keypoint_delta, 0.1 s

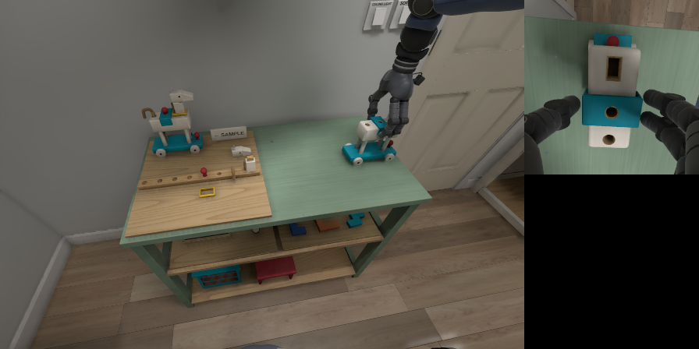R 392 443 648, -1 100 -2, 17 -2 -98, 77, tips 0 -51 176, 15 49 178, -15 49 178. Camera 589, 0 73 68, 100 0 0

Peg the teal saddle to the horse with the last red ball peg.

R500496500499500505501500496t500500500i500500500m500500500
